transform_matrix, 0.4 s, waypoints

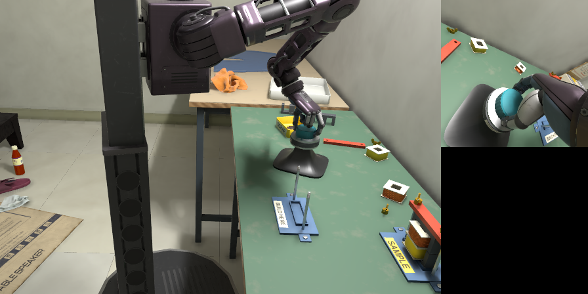R 407 -85 911, 0 0 -100, 61 -79 0, 49, tips 11 9 105, 21 70 105, 5 70 105, -8 34 53, -18 33 48. Base. Camera -135 -960 1338, 27 85 -44, 96 -29 4
matrix: 0.792 0.610 0.001 0.407 0.610 -0.792 0.000 -0.085 0.001 0.001 -1.000 0.911; gripper: 0.049; thumb: 0.011 0.009 0.105; index: 0.021 0.070 0.105; middle: 0.005 0.070 0.105; ring: -0.008 0.034 0.053; little: -0.018 0.033 0.048
base: 0.000 0.000 0.000

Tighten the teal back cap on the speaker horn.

matrix: 0.994 0.108 -0.007 0.407 0.108 -0.994 0.002 -0.085 -0.007 -0.002 -1.000 0.902; gripper: 0.034; thumb: 0.017 0.056 0.087; index: 0.018 0.043 0.099; middle: 0.004 0.046 0.098; ring: -0.008 0.034 0.050; little: -0.017 0.033 0.045
base: -0.001 0.000 -0.001
